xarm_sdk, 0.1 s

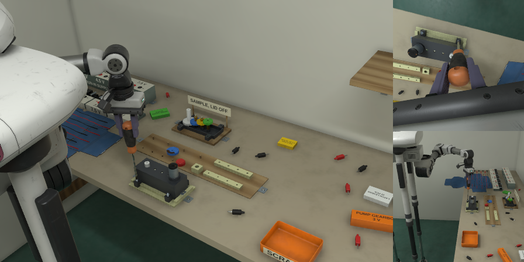R 590 48 203, 0 -1 -100, -31 95 -1, 31. Camera -229 -677 892, 72 44 -55, 49 -87 -6
arm.set_servo_cartesian([589.6, 48.1, 203.4, -179.6, -0.4, -161.8])
arm.set_gripper_position(241)

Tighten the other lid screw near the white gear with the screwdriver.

arm.set_servo_cartesian([590.6, 47.1, 199.4, -179.6, 0.1, -193.3])
arm.set_gripper_position(173)
